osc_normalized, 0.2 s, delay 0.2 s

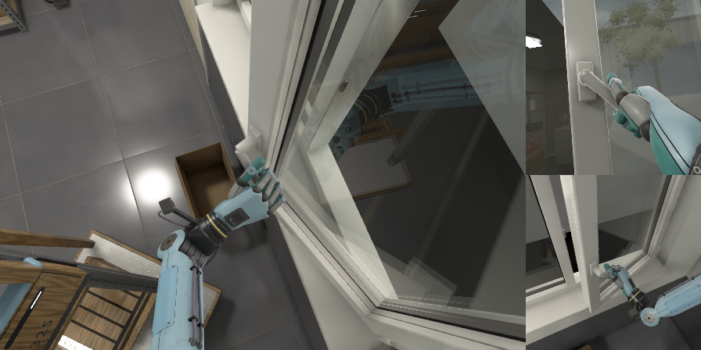R 394 593 1386, 3 95 -32, 68 21 70, 0, tips 64 98 77, 22 48 82, 5 43 72, -11 43 80, -29 52 82. Camera 448 378 2083, -7 27 -96, 91 41 5

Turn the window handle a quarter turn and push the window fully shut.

[0.052, -0.017, 0.068, -0.100, -0.212, -0.001, 1.00, 0.000, 0.000, 0.000, 0.000, -0.006, -0.007, 0.000, -0.008, -0.015, 0.001, -0.011, -0.009, 0.001, -0.006, -0.002]
